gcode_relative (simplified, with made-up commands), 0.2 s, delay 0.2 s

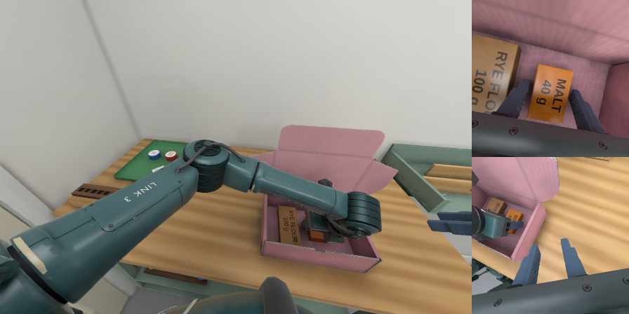R 378 -356 175, 49 37 -79, 60 -80 0, 33. L 416 -166 22, 40 2 -92, 5 -100 0, 62. Base. Camera 115 18 473, 79 16 -60, 20 -98 0

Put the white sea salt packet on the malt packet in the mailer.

T2 G91 G1 X-2.6 Y2.3 Z42.0
